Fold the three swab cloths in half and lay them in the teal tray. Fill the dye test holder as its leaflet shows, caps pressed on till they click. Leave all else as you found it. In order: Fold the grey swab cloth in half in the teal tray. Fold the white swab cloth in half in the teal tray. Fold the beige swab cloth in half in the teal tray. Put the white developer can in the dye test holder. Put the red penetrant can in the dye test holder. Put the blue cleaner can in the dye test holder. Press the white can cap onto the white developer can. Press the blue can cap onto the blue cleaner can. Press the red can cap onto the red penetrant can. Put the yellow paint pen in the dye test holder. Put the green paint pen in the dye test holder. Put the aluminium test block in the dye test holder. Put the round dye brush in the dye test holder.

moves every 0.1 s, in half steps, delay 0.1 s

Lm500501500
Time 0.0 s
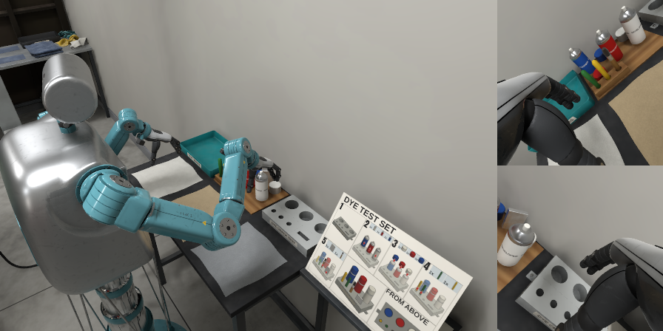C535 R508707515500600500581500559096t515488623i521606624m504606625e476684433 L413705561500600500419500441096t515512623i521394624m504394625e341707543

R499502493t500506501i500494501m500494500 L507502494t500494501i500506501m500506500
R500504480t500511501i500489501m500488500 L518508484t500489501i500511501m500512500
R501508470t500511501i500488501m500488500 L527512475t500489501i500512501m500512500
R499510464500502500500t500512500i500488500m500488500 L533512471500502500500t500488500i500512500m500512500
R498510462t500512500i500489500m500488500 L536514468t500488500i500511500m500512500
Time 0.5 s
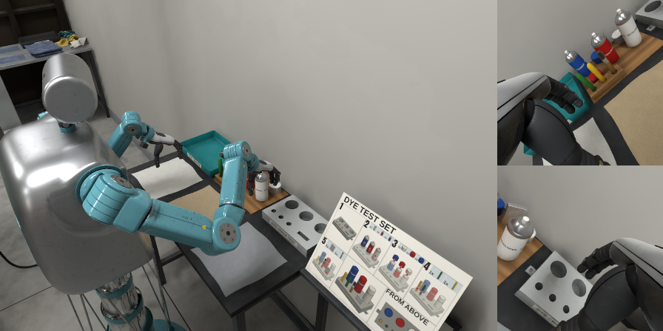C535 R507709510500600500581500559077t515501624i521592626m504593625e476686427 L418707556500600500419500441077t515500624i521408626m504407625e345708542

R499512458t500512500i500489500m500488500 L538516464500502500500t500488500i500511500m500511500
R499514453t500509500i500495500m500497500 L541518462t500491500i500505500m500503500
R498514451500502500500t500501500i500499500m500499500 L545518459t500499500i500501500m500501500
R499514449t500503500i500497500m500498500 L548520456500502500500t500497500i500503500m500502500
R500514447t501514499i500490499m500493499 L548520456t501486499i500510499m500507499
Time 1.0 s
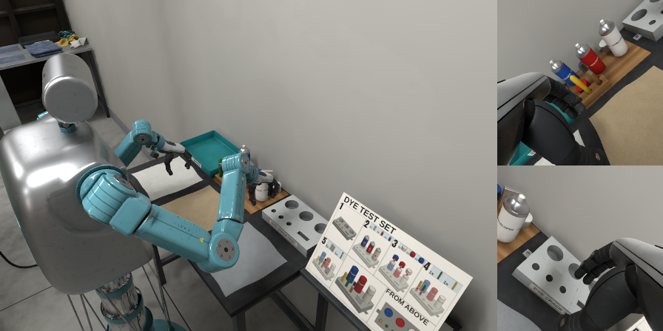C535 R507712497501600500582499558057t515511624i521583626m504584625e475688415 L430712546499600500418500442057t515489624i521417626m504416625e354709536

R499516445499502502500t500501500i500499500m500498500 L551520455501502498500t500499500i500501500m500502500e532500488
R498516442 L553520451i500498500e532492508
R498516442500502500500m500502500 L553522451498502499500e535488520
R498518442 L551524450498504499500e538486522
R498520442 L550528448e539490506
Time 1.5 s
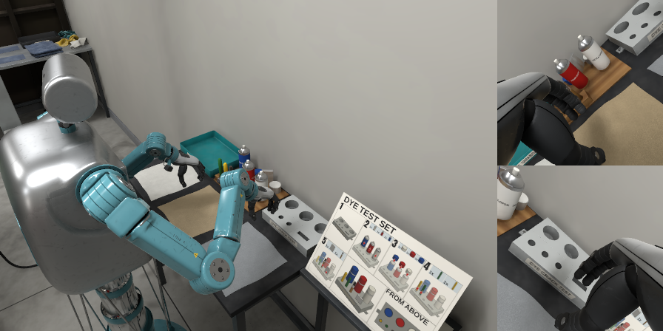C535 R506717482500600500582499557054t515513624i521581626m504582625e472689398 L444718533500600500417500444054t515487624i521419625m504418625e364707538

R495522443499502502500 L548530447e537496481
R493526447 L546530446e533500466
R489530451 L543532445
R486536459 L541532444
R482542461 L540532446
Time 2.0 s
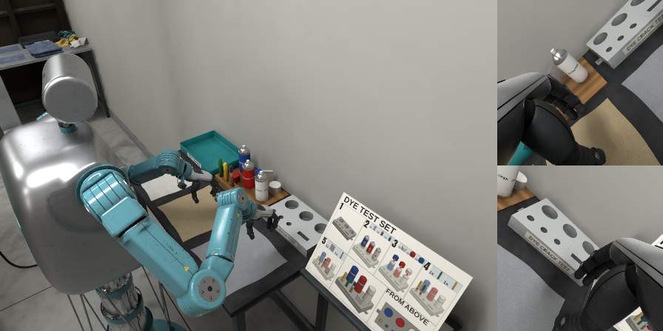C535 R504724468500600500583500556054t515512624i521581626m504582625e467687383 L456727518500600500417500444054t515488624i521419625m504418625e373707530

R481544465 L541532448
R482544468 L539532447e534488483
R484544473 L536532450e540480503
R486544478 L533532456e540478509
R489544482 L527534464e534480507
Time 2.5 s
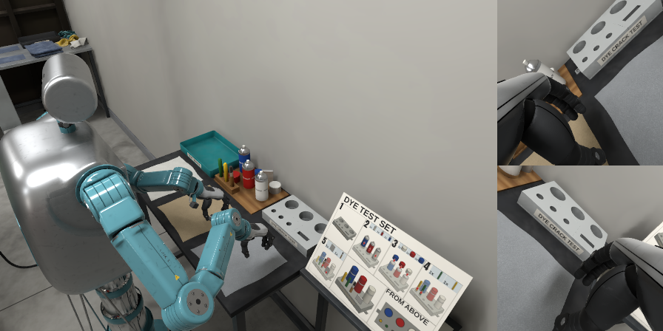C535 R499736460500600500583500556054t515512624i521581626m504582625e461686375 L466736504500600500417500444054t515488624i521419625m504418625e383703526

R490542484 L522536470e527484503
R492540488 L516538479e520488505
R496538494 L510538487e516490507
R498536499 L505538494e513490510
R500532500 L502538496e509490513
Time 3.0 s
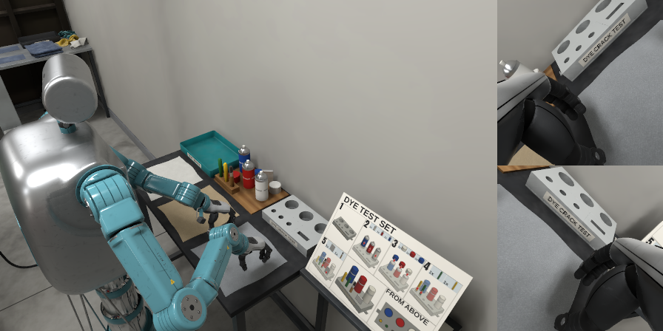C535 R498747457499600500583500556054t515512624i521581626m504582625e457688374 L470746499500600500417500444054t515488624i521419625m504418625e388700527

R500522500 L500528500e506492511
L499512502
hold
hold
R500502500 L500500500
R500506500 L500506500
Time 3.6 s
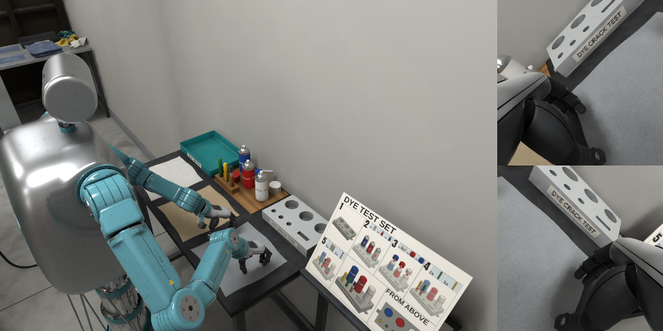C535 R498749458500600500583500556054t515512624i521581626m504582625e456689374 L470749499500600500417500444054t515488624i521419625m504418625e389699528

R500512500 L500512500e506496505
R501516498 L500516500e508492506
R500518500 L502518501e506494505
R500518500 L500518500e507494503
R500520500 L498518499e507496503
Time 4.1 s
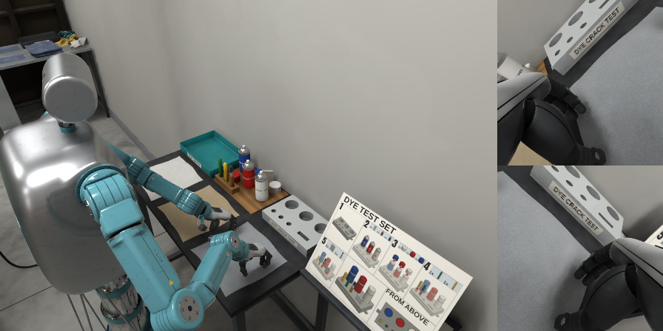C535 R498753457500600500583500556054t515512624i521581626m504582625e455691375 L470753499500600500417500444054t515488624i521419625m504418625e390697530

R500516500 L500516500e507494503
R500514500 L502514501e507494503
R500508500
hold
Rm500500501 L498502499
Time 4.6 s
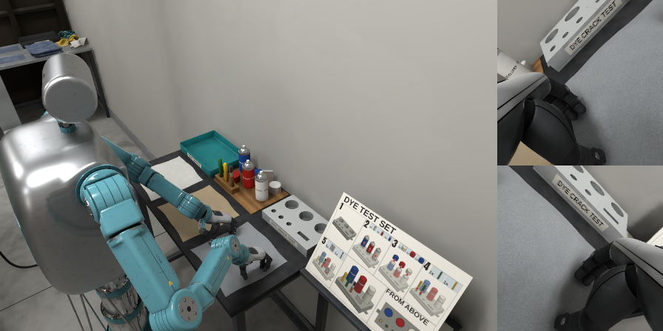C535 R498756457500600500583500556054t515512624i521581626m504581625e454692376 L470756499500600500417500444054t515488624i521419625m504418625e392696530

hold
Rt500504500i500497500m500498501 Lt500497500i500503500m500503500
Rt500505500i500495500m500495500 Lt500495500i500505500m500505500
Rt500505500 L500504500t500495500e506494505
R498504499t500504500i500495500m500495500 Lt500495500i500505500m500505500
Rt500504500i500495500m500495500 Li500505500m500505500
Rt500504500i500494500m500495500 Lt500496500i500505500m500505500
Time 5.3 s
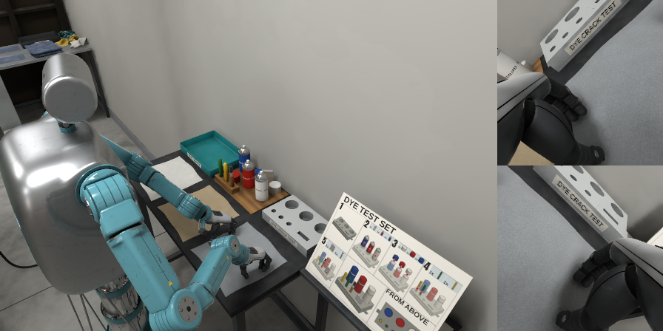C535 R498756458500600500583500556045t515517625i521576626m504579625e454692376 L470756499501600500417500444047t515485625i521424626m504421625e392696531

Rt500504500i500494500m500494500 Lt500495500i500505500m500505500
Rt500505500i500494500 Li500506500m500505500
Ri500494500m500494500 Lt500495500i500506500m500505500
Rt500505500i500494500m500499500 Lt500494500i500506500m500506500
Rt500505500i500494500 Li500507500m500506500
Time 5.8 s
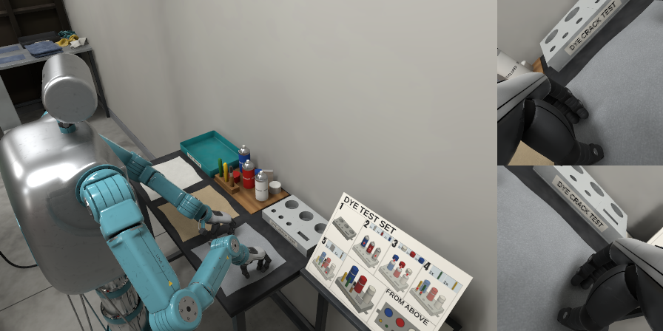C535 R498756458500600500583500556035t515521625i521566626m504575626e454692376 L470756499501600500417500445039t515482625i521430626m504426626e392696531

Rt500506500i500494500 Lt500494499i500507499m500506499
Rt500506500i500494500 Lt500493499i500508499m500506499
Rt500507499i500494499 Lt500494500i500503499m500506500
Rt500503499i500493499
Ri500494500 Lt500496500m500504500
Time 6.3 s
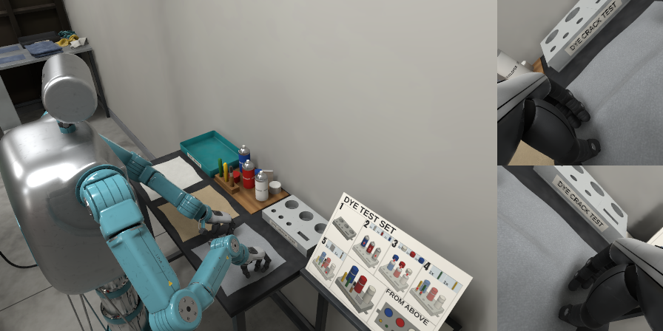C535 R498756457500600500583500556027t515525625i521557625m504576626e454692376 L470756499501600500417501444025t515474625i521434626m504434625e392696531

Lt500494500m500506500
Ri500495500
Ri500494499 Lt500493500m500506500
Ri500494499 Lt500497499m500506500
Rt501512498i499493497m500495499 Lm500506500
